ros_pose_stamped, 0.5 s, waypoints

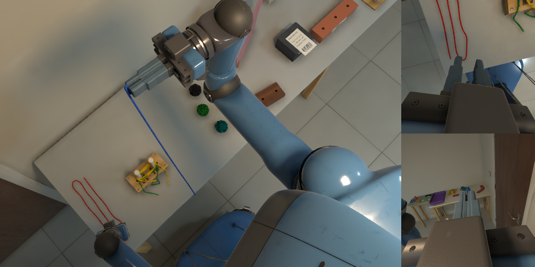R 443 -41 1736, 10 100 0, 100 -10 1, 2. L 425 222 968, 25 -11 -96, -40 -91 0, 22. Base. Camera 156 73 2366, 22 -21 -95, -69 -72 0
right_pose: {position: {x: 0.4427, y: -0.0412, z: 1.7355}, orientation: {x: -0.522, y: -0.476, z: -0.526, w: 0.474}}
right_gripper: {position: 0.0023}
left_pose: {position: {x: 0.4251, y: 0.2216, z: 0.9677}, orientation: {x: 0.969, y: -0.205, z: 0.136, w: 0.029}}
left_gripper: {position: 0.0218}
base: {forward: 0.0000, left: 0.0000, turn_left: 0.000}

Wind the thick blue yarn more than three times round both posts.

right_pose: {position: {x: 0.5358, y: 0.0400, z: 1.7107}, orientation: {x: -0.523, y: -0.470, z: -0.529, w: 0.476}}
right_gripper: {position: 0.0003}
left_pose: {position: {x: 0.4253, y: 0.2213, z: 0.9677}, orientation: {x: 0.969, y: -0.205, z: 0.136, w: 0.029}}
base: {forward: 0.0000, left: -0.0001, turn_left: 0.000}
